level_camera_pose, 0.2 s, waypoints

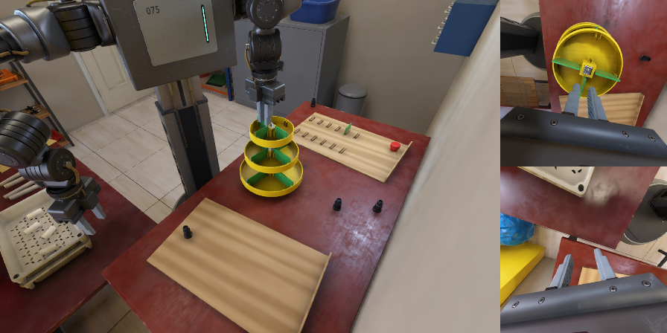R -439 539 387, 0 100 0, 11 0 99, 40. L 24 406 650, -1 100 -1, 68 0 -73, 16. Base. Camera 679, -3 68 74, 100 5 0
R390635347500600500511500599040 L506602412499600499568500427016 B500500500

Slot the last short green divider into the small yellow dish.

L514600419499600499584500446019
